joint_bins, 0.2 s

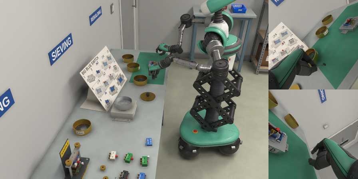R joints 97 9 -116 108 18 -110 104, 503 -10 52, 52 -40 -76, 82 -1 57, 7, tips 15 32 124, 16 63 125, 6 44 74, -10 40 66, -21 39 59. L joints 120 119 -119 130 68 -46 12, 394 416 57, 12 -1 -99, -99 8 -12, 0, tips 15 -39 126, 17 -50 125, 6 -44 64, -9 -41 57, -21 -41 52. Torso joints 237. Base. Camera -149 1889 953, 36 -76 -54, -91 -41 -2

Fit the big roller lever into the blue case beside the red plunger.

128 128 128 128 128 128 128 19 128 128 128 128 128 128 128 128 128 128 128 128 128 128 128 128 128 135 130 133 122 128 0 128 128 128 128 128 128 128 127 127 127 127 128 128 128 127 128 128 128 128
